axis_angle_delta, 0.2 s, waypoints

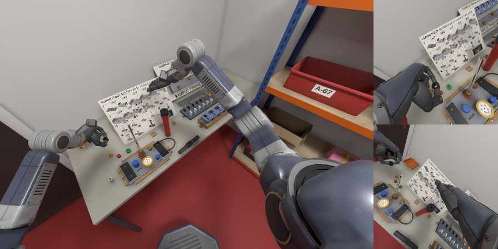R 604 -95 1128, 0 0 -100, 80 60 0, 28, tips 55 104 75, 26 141 101, 4 154 102, -18 145 97, -40 123 86. L 579 209 979, 5 -34 -94, -99 -15 0, 7, tips 18 -31 107, 19 -61 108, 7 -45 63, -10 -42 56, -22 -42 51. Base. Camera 110 -24 1499, 64 -21 -74, -31 -95 0

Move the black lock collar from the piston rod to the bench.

right position: 0.0 0.0 0.0; gripper: 2.8; thumb: 0.0 0.0 0.0; index: 0.0 0.2 -0.3; middle: 0.0 0.0 0.1; ring: 0.0 0.0 0.0; little: 0.1 0.0 0.0
left position: -0.2 2.0 -5.0; rotation: 0.11 -0.02 0.99 2.0; gripper: 0.0; thumb: 0.0 -0.8 -0.4; index: 0.1 1.1 -0.5; middle: 0.0 0.0 0.0; ring: -0.1 0.0 0.1; little: 0.1 0.1 0.1
base: 0.0 0.0 0.0
